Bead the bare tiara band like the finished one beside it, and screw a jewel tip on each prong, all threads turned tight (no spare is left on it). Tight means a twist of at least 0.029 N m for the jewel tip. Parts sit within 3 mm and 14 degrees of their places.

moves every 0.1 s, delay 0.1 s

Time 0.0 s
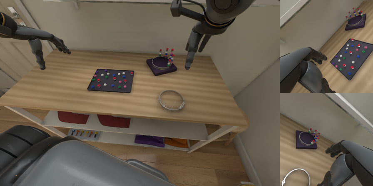C551 R542554338500600500537500593096t517487622i529606624m506607625r482607621e606529268 L411563348501600500464500407096t517513622i529394623m506393625r482393621e379577265

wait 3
Re501498500 Le501498497
hold
R500501499e502495499 Le501496495
Re502493499 Le502495493
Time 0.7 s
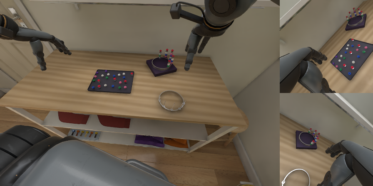C551 R542555338500600500537500593096t517487622i529606624m506607625r482607621e606530268 L411564348501600500464500407096t517513622i529394623m506393625r482393621e379577264

Re502492499 L501501499e502494492
Re502492499 Le502494492
Re502491499 Le503493492
Re502490500 Le503491491
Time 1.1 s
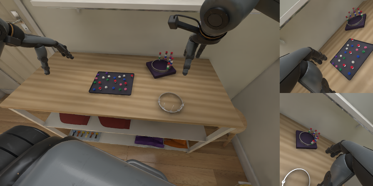C551 R542561338500600500537500593096t517487622i529606624m506607625r482607621e607532268 L411570348501600500464500407096t517513622i529394623m506393625r482393621e380580261

Re502490500 Le503490490
Re502490500 Le504489490
Re502488499 Le504488489
Re502488499 Le504487489
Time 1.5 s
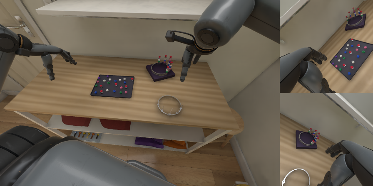C551 R542569338500600500537500593096t517487622i529606623m506607625r482607621e608536267 L411578348501600500464500407096t517513622i529394623m506393625r482393621e382584257

Re502488499 Le504487489
Re502488500 Le504487489
R500501499e502488500 L500500499e504487490
Re501489500 Le504487491
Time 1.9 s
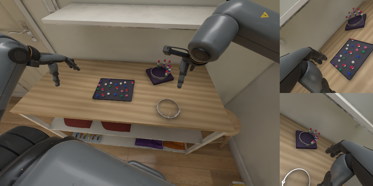C551 R542578338501600500537500593096t517487622i529606623m506607625r482607621e609539267 L411587349501600500464500407096t517513622i529394623m506393625r482393621e383587252

Re501489500 Le504487491
Re501489500 Le504486491
R500499500e501489500 L501500500e504486492
Re501489500 Le504486492
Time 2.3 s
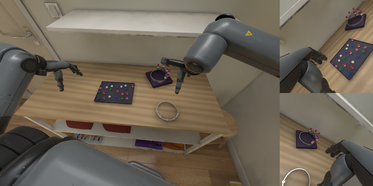C551 R542587338501600500537500593096t517487622i529606623m506607625r482607621e609543267 L411596348501600500464500407096t517513622i529394623m506393625r482393621e385589248

Re501489500 Le504486492
Re500489500 L500499499e504485492
R499500499e500489500 Le505485493
Re500488500 Le505484493
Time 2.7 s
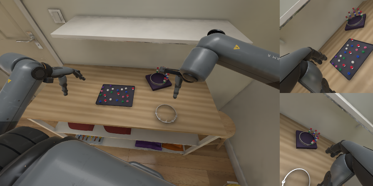C551 R542595338501600500537500593096t517487622i529606623m506607625r482607621e609546267 L411604348501600500464500407096t517513622i529394623m506393625r482393621e387591245

R500499500e500489500 Le504485494
Re500492500 Le503489495
Re500494500 L501499500e502492497
R500499500e500495500 L501499500e502493498
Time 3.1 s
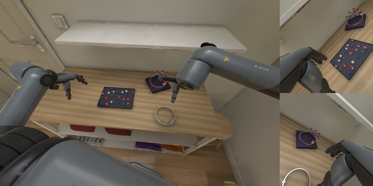C551 R542603338501600500537500593096t517487622i529606623m506607625r482607621e609550267 L411612348501600500464500407096t517513622i529394623m506393625r482393621e389593242

Re500496499 L500499500e501494498
Le501496499
hold
hold
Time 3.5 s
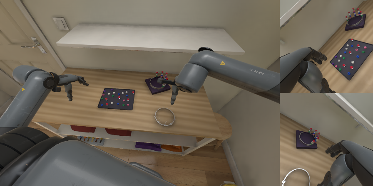C551 R542606338501600500537500593096t517487622i529606623m506607625r482607621e609551267 L411615348501600500464500407096t517513622i529394623m506393625r482393621e389594242

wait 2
Lr501507501
Lr503532498
Lr505561475
Lr504557450
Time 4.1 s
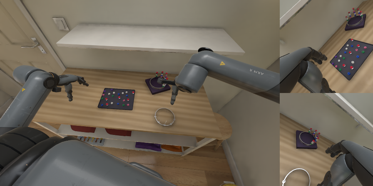C551 R542606338501600500537499593096t517487622i529606623m506607625r482607621e609551267 L411615348501600500464500407096t517513622i529394623m506393625r483403622e389594242

Lr502534453
hold
Lr500501492
Lr500500495
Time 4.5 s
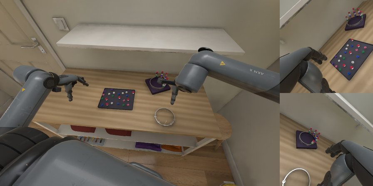C551 R542606338501600500537499593096t517487622i529606623m506607625r482607621e609551267 L411615348501600500464500407096t517513622i529394623m506393625r487461573e389594242

Lr500499496 B500500497
B500500487
B500500471
R502500499 L502499500500501500500r500500499 B500500454
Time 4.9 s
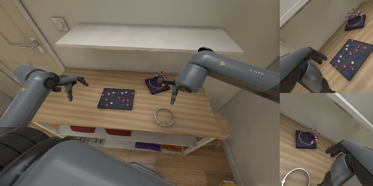C551 R542606338501600500537499593096t517487622i529606623m506607625r482607621e609551267 L411615348501600500464500407096t517513622i529394623m506393625r487460568e390594242

B500500442
R503500499500500501500 L502499501 B500500434
B500500431
L500500500 B500500431
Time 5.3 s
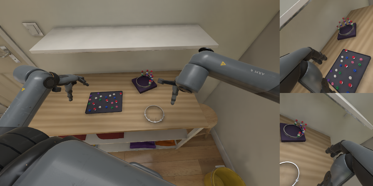C551 R542606338500600500537500593096t517487622i529606623m506607625r482607621e609551267 L411615349501600500464500407096t517513622i529394623m506393625r487460567e389594242

L500500499 B500500435
B500500442
B500500453
R499500500 B500500467
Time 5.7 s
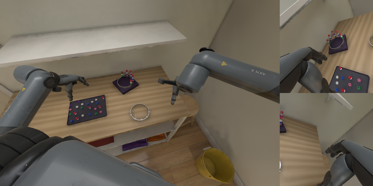C551 R542606338500600500537500593096t517487622i529606623m506607625r482607621e610551267 L411615349501600500464500407096t517513622i529394623m506393625r487460567e389594242

L498500499 B500500483
hold
R498499501
L499500500
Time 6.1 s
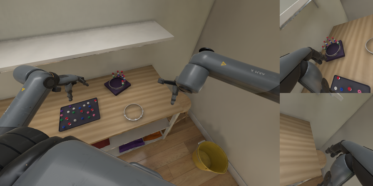C551 R542606338500600500537500593096t517487622i529606623m506607625r482607621e609551267 L411615348501600500464500407096t517513622i529394623m506393625r487460567e389594242

R500500500
hold
hold
hold
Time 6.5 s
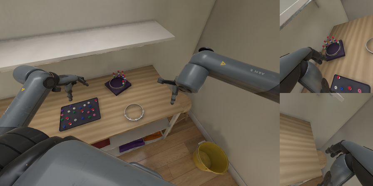C551 R542606338500600500537500593096t517487622i529606623m506607625r482607621e609551267 L411615348501600500464500407096t517513622i529394623m506393625r487460567e389594242

hold
R505500499500501500500 L498504499t500495502i499505501m500506500
R512500497500503500500 L497509497t500489502i499511501m500511500
R523500494500506500500 L495515495t500489502i499511501m500512500
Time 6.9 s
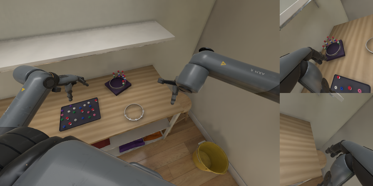C551 R543606338500600500537500593096t517487622i529606623m506607625r482607621e610551267 L411616348501600500464500407096t517512622i529395624m506394625r487460567e390594241

R532500491500508500500 L493519494t500490500i499512500m500512500
R542500489500510500500 L492522493t500490500i499512500m500512500
R547500488500511500500 L492523493t500491500i499511500m500512500
R544499489500511500500 L492522493t500488500i499511500m500512500
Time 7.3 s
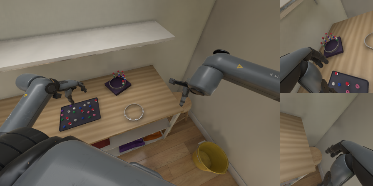C551 R557606335500600500548500588096t517487622i529606623m506607625r482607621e616549258 L408624346501600500464500407072t517498624i527411625m506410625r487460567e392595237

R536500491500509500500 L492522493t500489500i499512500m500512500
R525500494499507500500 L491523493t500490500i499512500m500512500
R515500496499504499500 L491523494t500491500i499512500m500512500
R507500499500502499500 L491523494t500491500i499506500m500505500
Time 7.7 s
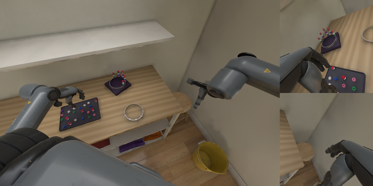C551 R572606331499600500560500580096t517487622i529606623m506607625r482607621e620547247 L404634343501600500464500407044t517486624i526425625m506425625r487460567e394596233

L491523493t500490500i500505500m500505500
L492522493500500501500t500497499i500504499m500503499
L492522494t501485496i499510497m500511497r500500498
L492523494t500497500i500501500m500502500r500499500
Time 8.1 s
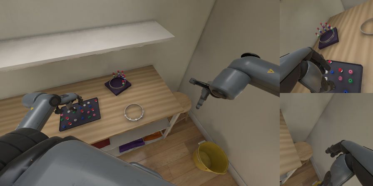C551 R574606330500600500561500579096t517487622i529606623m506607625r482607621e621546246 L400644340500600500464500407027t517476624i525433625m506432625r487460567e397597230

L493523494t500491498i500503499m500503499r500500499
L494523495t499504502i500495502m500496502r500500501
L496524496i500497501
L497524497
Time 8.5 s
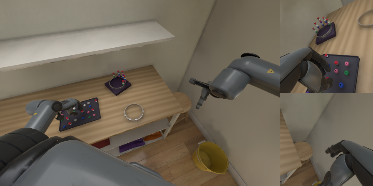C551 R574606330500600500561500579096t517487622i529606623m506607625r482607621e621546246 L397655338500600500464500407015t517468622i525437624m506437623r487460566e399599228

L498523498m500499500
L499518499
L500512500
L500506500
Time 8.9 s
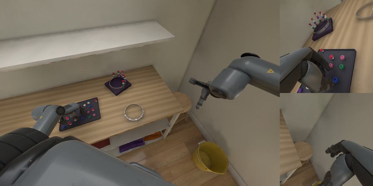C551 R574606330500600500561500579096t517487622i529606623m506607625r482607621e621546246 L395665337500600500464500407022t516473624i525434625m506434625r487460567e400601229

L500501500
hold
hold
hold
L500504500
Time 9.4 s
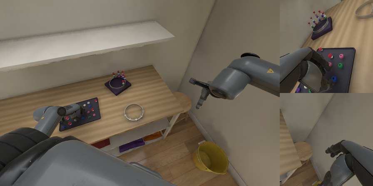C551 R574606330500600500561500579096t517487622i529606623m506607625r482607621e621546246 L395666337500600500464500407022t516473624i525434625m506434625r487460567e401601229

L500509500
L501514500
L501517500
L501515500
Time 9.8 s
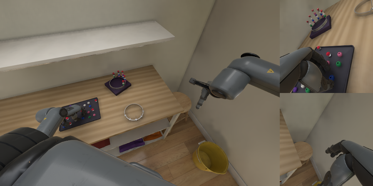C551 R574606330500600500561500579096t517487622i529606623m506607625r482607621e621546246 L396671337500600500464500407022t516473624i525434625m506434625r487460567e401602230

L500511500
hold
hold
L500502500
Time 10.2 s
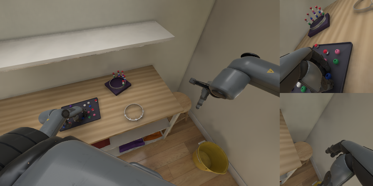C551 R574606330500600500561500579096t517487622i529606623m506607625r482607621e621546246 L395674337500600500464500407022t516473624i525434625m506434625r487460567e402603231

hold
Lt500496500i500503500m500503500
Lt500493500i499506500m500505500
hold
Lt500492499i499506500m500505500
Lt501492499i499506500m500505500
